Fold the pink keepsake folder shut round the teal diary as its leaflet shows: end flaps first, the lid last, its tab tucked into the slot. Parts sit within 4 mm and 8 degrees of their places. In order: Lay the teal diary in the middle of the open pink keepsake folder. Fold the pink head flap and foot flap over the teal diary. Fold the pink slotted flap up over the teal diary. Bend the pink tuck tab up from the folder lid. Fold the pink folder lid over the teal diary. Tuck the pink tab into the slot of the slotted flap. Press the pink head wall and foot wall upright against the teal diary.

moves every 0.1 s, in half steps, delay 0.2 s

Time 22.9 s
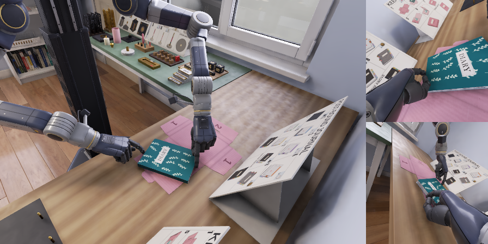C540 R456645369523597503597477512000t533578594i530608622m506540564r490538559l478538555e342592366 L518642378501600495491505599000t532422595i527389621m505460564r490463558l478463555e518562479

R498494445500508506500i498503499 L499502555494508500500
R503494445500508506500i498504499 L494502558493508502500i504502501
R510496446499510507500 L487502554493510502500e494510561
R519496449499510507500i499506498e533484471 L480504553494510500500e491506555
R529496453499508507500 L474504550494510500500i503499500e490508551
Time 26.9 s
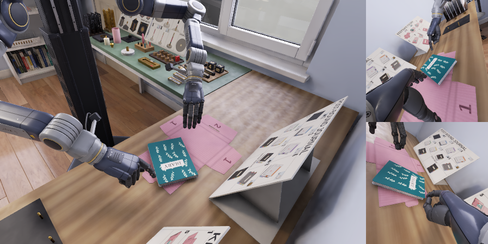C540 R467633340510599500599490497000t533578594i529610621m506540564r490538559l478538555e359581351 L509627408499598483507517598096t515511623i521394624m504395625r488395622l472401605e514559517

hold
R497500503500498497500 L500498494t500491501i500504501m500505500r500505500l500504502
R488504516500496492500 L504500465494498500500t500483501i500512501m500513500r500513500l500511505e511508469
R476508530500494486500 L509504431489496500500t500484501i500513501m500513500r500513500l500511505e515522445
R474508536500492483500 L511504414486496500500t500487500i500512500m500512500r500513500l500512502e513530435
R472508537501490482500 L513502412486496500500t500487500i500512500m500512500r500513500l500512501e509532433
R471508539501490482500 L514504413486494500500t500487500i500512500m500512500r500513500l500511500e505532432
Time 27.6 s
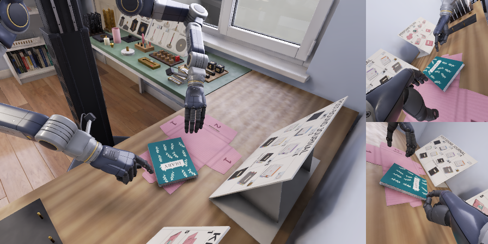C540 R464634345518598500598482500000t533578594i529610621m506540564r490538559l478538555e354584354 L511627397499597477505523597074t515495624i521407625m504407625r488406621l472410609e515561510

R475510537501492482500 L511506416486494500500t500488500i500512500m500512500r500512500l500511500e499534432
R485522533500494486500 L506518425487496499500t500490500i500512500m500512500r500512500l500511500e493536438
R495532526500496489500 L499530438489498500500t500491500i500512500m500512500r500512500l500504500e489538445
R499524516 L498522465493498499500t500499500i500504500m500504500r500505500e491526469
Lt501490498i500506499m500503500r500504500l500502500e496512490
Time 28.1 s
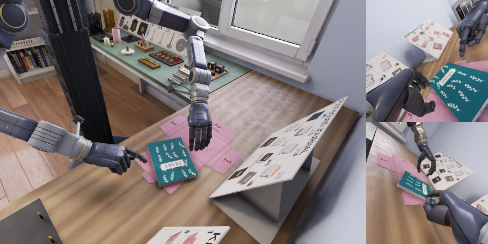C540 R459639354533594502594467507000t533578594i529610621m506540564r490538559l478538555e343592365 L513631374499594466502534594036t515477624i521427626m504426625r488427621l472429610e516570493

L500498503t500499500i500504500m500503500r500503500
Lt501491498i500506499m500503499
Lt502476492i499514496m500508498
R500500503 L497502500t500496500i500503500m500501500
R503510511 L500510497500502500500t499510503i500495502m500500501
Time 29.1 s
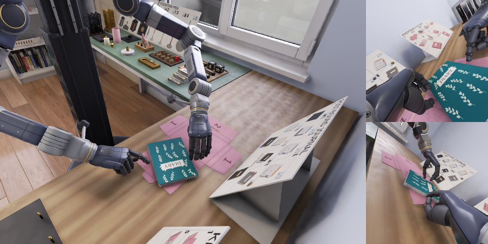C540 R461645358534594502594466506000t533578594i529610621m506540564r490538559l478538555e344597369 L513637370498593464502536593023t515472624i521434626m504434625r488434621l472432610e513578488

R509500503 L487500499
R509498506 L487498499
R509498506 L487498499e508484489
R509498506 L487498499t502499500e508484489
L490498499500500500500t504498500e503494491
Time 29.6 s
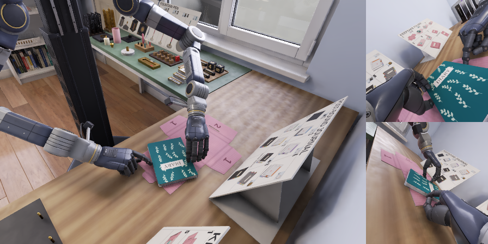C540 R463647358534594502594466506000t533578594i528607622m506540564r490538559l478538555e346598370 L511639369499593464502536593024t512473624i521434626m504434625r488434621l472432610e512579487

R504498504i501505498 Lt506497500e500500494
R503492503i501506498 L493490499t507497500
R507486507i501507498 L496484504t508496500
R530486524500498500500 L516486532t508496499
R557490542e551506485 L535492562500498500500t508495499
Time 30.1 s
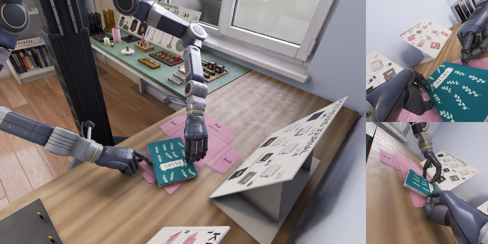C540 R464646358534594502594466506000t533578594i528604623m506540564r490538559l478538555e347598369 L511638369499593464503536593025t511474625i521434626m504434625r488434621l472432610e514576486

R573494551500498500500i501510497e565512488 L545496577t508495499
R574496553i502512496e568516496 L545498580500498503500t509495499
R573496554500498497500i502514495 L544498579500498503500t509494499
R572496553500496497500i503515494 L541498576499498501500t509493499
R566496550i504516494 L538500570499498501500t509492499e472516549
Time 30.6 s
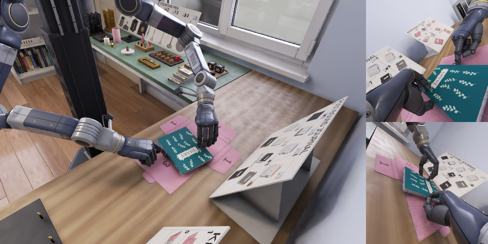C540 R480645368533594502594467507000t533578594i527601624m506540564r490538559l478538555e359600367 L523636387500593464501536593026t513475624i521434626m504434625r488434621l472432610e510580501

R559496543i505516494 L532500559
R536496529i506516493 L516500535t509490499
Ri506515493 Lt509489498
R502496510i507516492 Lt509488498
Ri507516492 Lt508487497
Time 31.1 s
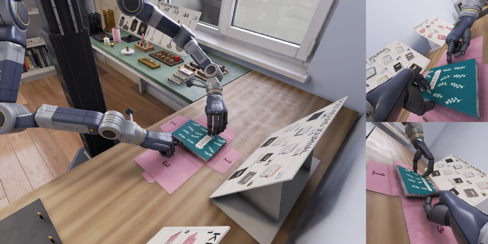C540 R493645377533594502594467508000t533578594i526607623m506540564r490538559l478538555e374602368 L532637402501593464500536593028t515477625i521434626m504434625r488434621l472432610e503584514

Ri508516492 L490498496t508486497
R502494510501496499500
Ri509514493 Lt508485497
Ri509513493
R502496513i510512493 L487496493t509484496
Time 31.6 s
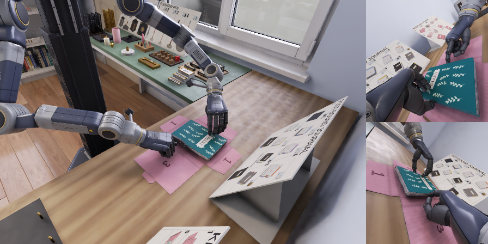C540 R493645377533594503594466508000t533578594i527611621m506540564r490538559l478538555e374602369 L533637402501593464500536593027t515476625i521434626m504434625r488434621l472432610e503584514

Lt509484496
Ri510512493 Lt509483496
hold
Ri509513493
Lt510484496
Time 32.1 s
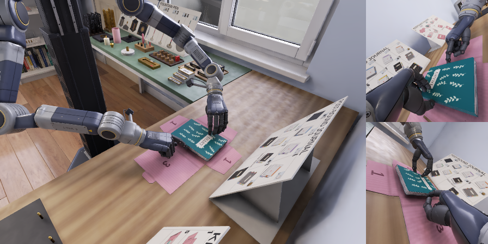C540 R493645376534594503594466507000t533578594i529610621m506540564r490538559l478538555e374602369 L533637402501593464500536593025t514474625i521434626m504434625r488434621l472432610e503584514

hold
Lt510484496
R502498513
R499502516 L484504493
R495506517 L484510493
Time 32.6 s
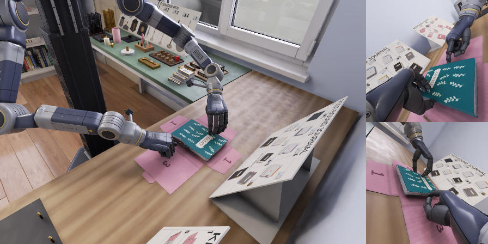C540 R493646376533594503594466507000t533578594i529609621m506540564r490538559l478538555e374602369 L533637402501593465500535593024t514473624i521434626m504434625r488434621l472432610e503584514

R495502514 L487508496t511485496
R496498510 L490502496
R499496507i508514493 L491498497
R497496506i507514493 L493498499
Ri506514493
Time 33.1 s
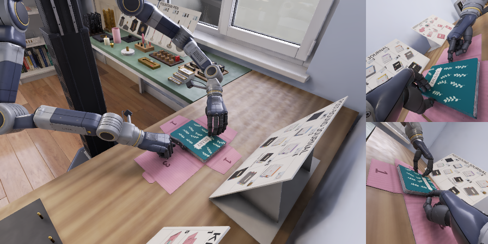C540 R491647377533594503594466508000t533578594i530609621m506540564r490538559l478538555e372603369 L533639402501593464500536593021t516469624i521434626m504434625r488434621l472432610e502585514

Lt508490497
Ri505512494
Ri504511494 Lt507492497
Ri504512493 Lt507497498i500496500m500496500r500496500l500496500
R502498507 L489500495t506498498
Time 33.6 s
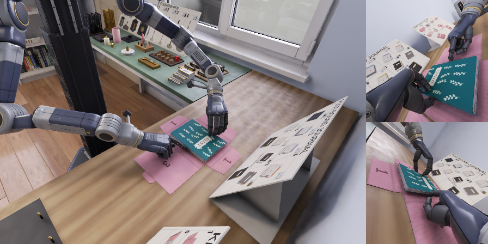C540 R491647376534594503594466508000t533578594i531613621m506540564r490538559l478538555e372603369 L533639403501593464500536593019t517468624i521434626m504434625r488434621l472432610e502586514

R500498506i504511494 L491500497t506498498
R496498501i504509495 L496498501t506496498
R489496497i503507496 L502494507t505496499
R483492489i503504497 L516480518501498501500
R478486482i501501499 L532466528504496501500t501497500
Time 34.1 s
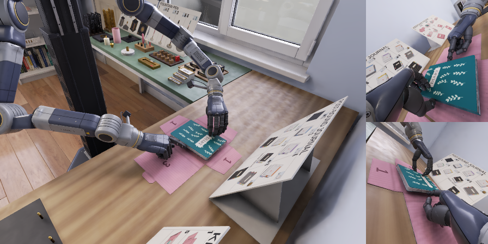C540 R490648376534594503594466508000t533578594i531619618m506540564r490538559l478538555e372603369 L533639403500593464500536593029t519473623i521430626m504430625r488430621l472428610e502586514

R478474473i497493504 L539470521513488504500t496503501e534446505
R485464466499504501500i496491505 L538480509521480507500t494505502e551424491
R498470453499510504500i497492504 L538488501527476507500t495505501e553418474
R508482446500514506500i498495502 L535492498527476507500e549424461
R510488440502516507500i499496501 L535494498527476507500
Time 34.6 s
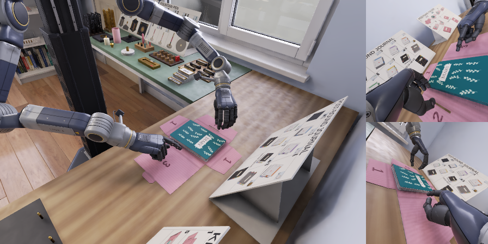C540 R486642371534594503594466508000t533578594i531616619m506540564r490538559l478538555e367600366 L541633408500596473491527596028t518473624i521430626m504430625r488430621l472428610e508576515

R512490442502516507500 L535494498527476507500
R512488439500516506500i500499500 L535494498527476507500
R510490440499514507500e527476478 L535496498527476507500
R512496445499514507500e525476480 L537496499527476507500
R512504453499512504500e524484487 L535502498526478505500
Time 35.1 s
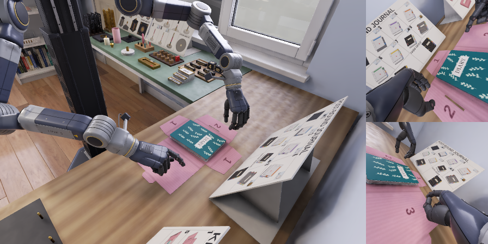C540 R490639353527596499596473493000t533578594i529609621m506540564r490538559l478538555e372597362 L553632408496600500466498594031t516476624i521430626m504430625r488430621l472428610e518557503

R508520469499508501500e518494495 L530520495521484504500
R504526484 L523532494514488503500
R500518497 L510522496
R499506501 L500506500
hold
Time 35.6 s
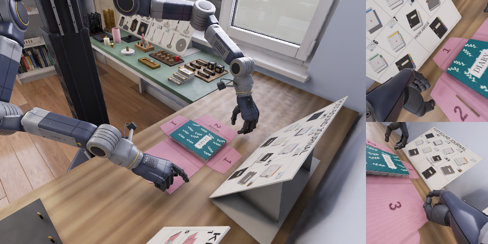C540 R492643343524597496596476486000t533578594i529610621m506540564r490538559l478538555e378593359 L561637408489598518452479585031t515476624i521430626m504430625r488430621l472428610e521553487

hold
R499508501 L500508500
R500516500 L500518500
R499516501 L496518501
R494510506 L493510504
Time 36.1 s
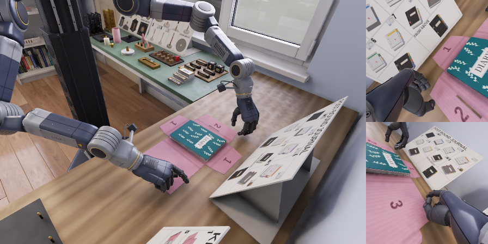C540 R492645344524597496596476486000t533578594i529610621m506540564r490538559l478538555e378594359 L561638408490598518452479585031t515476624i521430626m504430625r488430621l472428610e521554486

R489504509 L492504509
R486500512 L486504514
R479500519 L478504520e503488514
R472500529 L471504527e503484523
R467500532501502501500 L467504532503502500500i501500500
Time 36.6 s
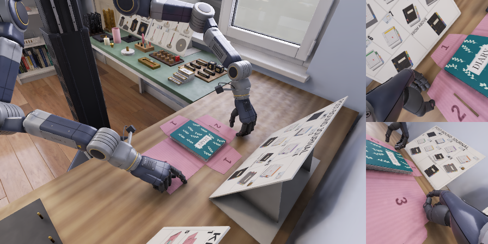C540 R490647345524597496596475486000t533578594i529611621m506540564r490538559l478538555e377595361 L559640409490598517452480585031t515476624i521430625m504430625r488430621l472428610e520556488

R467500532i500498501 L464504532i501501500
R468500530 L465504530
R471496530500500500500 L468500527503502503500
R482476530499500499500i500497501 L479484502
R495452531500500497500e493502507 L488466472504504504500
